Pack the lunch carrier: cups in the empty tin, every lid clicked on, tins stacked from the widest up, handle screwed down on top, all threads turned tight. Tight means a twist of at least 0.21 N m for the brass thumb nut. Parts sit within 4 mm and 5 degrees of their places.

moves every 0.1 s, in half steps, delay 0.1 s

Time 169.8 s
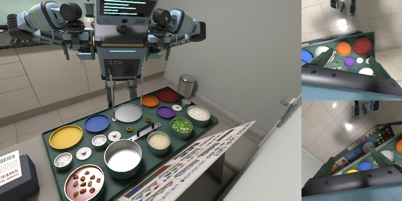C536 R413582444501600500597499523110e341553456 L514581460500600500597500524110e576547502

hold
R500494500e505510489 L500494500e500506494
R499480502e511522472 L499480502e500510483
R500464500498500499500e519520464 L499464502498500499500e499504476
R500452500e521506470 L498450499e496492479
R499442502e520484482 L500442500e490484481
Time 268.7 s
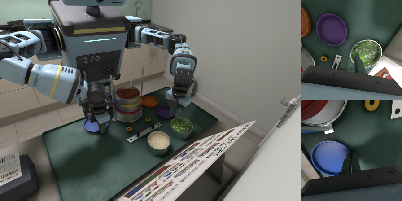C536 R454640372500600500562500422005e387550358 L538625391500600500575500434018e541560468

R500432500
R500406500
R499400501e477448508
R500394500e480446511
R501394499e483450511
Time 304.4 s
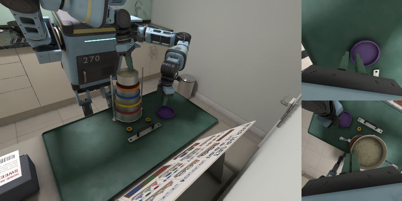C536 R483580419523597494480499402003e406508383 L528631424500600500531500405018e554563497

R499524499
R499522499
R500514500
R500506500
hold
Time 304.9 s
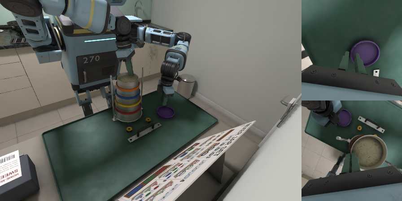C536 R483586419523597494480499402003e408510383 L528631424500600500531500405018e554563497

hold
L500516500
L500530500
L500534500
L501528499
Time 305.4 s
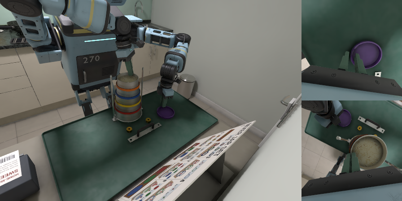C536 R483586419524597494480499402003e408510383 L528635424500600500532500405018e554564496

L500520500
L500508500
L500502500
R500504500500500500515 L500500500500500500482
hold
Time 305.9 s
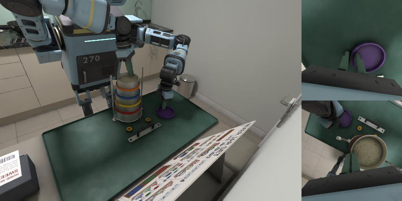C536 R483586419524597494480499402004e408510383 L528639424500600500531500405016e554567496

hold
hold
hold
hold
R500480500 L500468500
R500456500 L500432500
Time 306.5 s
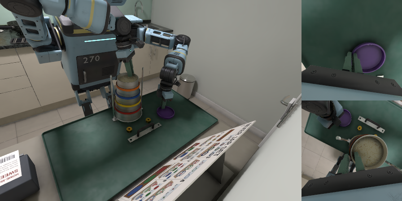C536 R483586419523597494480499402018e408510383 L528638424500600500531500405004e554567496

R500436500 L497406497e503452506
R499430493 L492400497e500448500
R496434467499490501500 L487396496e497450497
R493446438500480500514 L482398495e496454496
R489476414501474501500 L477398494500498500500e493454490
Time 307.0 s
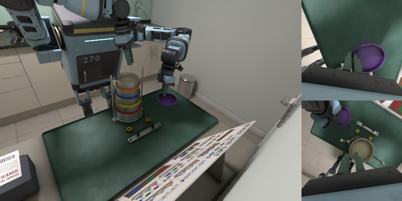C536 R483569414524597495485498401018e403507383 L526612424500600500531500405004e554555497

R488502404501470501500 L476398493e492456489
R489526405500468500500 L477398494e488452484
R489542411500468500500 L477398494e485446484
R489560419500470500500 L472400494
R490570423500472500500 L466402494
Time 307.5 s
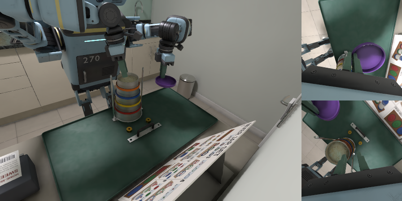C536 R479574390523597503513500401032e392518370 L520585423500600500532500405004e551542494

R490574429500472500500e479552470 L452410491
R490576432500472500500e483552474 L435426488
R490576432499472499500e485552476 L417448483
R491578431500472500500 L404472481
R491572431500472500500 L399484478
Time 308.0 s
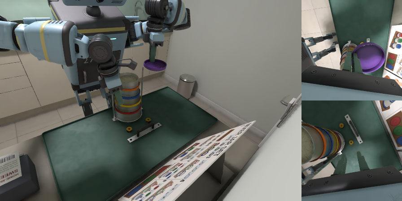C536 R476594370522597509538499408032e388534362 L503566420500600500532500405004e544531485

R490578432500474500500 L398500481e457478444
R491578433499474499500 L401514481e458484448
R493576438499476499500 L410528484e460492450
R494568453500482500500 L439544489e475506463
R498552472500488500500 L470548495
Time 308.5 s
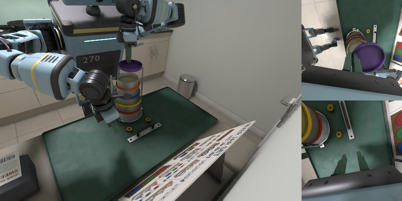C536 R474615353520597514558500419032e388548358 L477569415500600500532500405004e533525470

R499530490 L493532501
R501510499 L501510501
R500498500 L500500500
hold
hold
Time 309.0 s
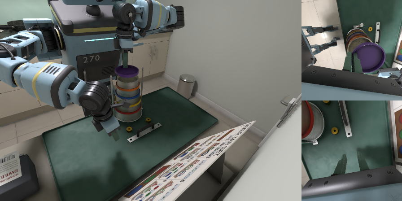C536 R474621350519597514561500421032e389553358 L475574415500600500532500405004e532528467

hold
L501510510
L501522518
L502526520
L503522517
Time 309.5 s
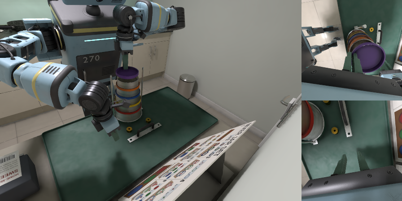C536 R473621350519597514561500421032e389552358 L475577417500600500532500405004e533529468

L501518510
L500514503
L500510500
L500510500
L500508500
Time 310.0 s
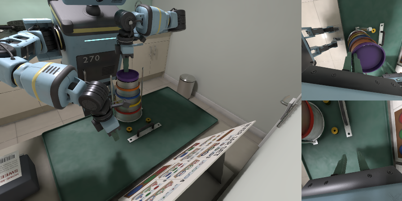C536 R473621350519597514561500421032e389552358 L475581419500600500532500405004e535531469

L500506500500500500511
L500504500
hold
hold
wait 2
L500476500
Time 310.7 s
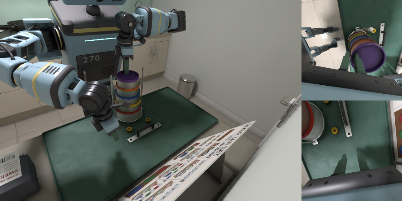C536 R474621350519597514561500421032e389552358 L475583419500600500532500405015e535532469

L501458496
L505464482e490478501
L509486466500500500485
L513502456
L513512456
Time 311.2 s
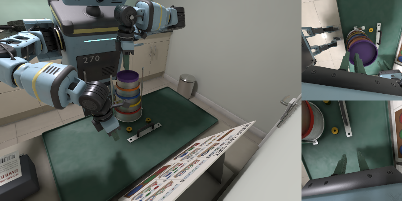C536 R473621350519597514561500421032e389553358 L476576415500600500532500405010e533529468

L508522470
L503524486
L501522496
L500522500
L500522503
